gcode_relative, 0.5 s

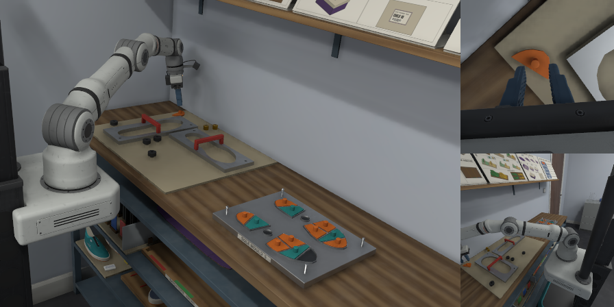R 701 420 69, 13 -10 -99, -55 -83 1, 28. Base. Camera -442 -1271 763, 59 69 -41, 78 -62 9

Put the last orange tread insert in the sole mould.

G91 G1 X0.6 Y3.2 Z-7.2
